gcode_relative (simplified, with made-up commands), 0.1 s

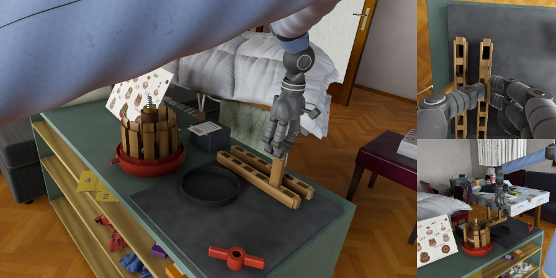R 892 -174 163, 0 0 -100, -100 -4 0, 2, tips 0 -12 176, 15 12 178, -15 13 177. Base. Camera 229 -636 600, 57 68 -47, 78 -62 6

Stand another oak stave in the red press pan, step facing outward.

G91 G1 X0.2 Y-0.3 Z18.2 A0.1 B0.2 C1.4 S0.0
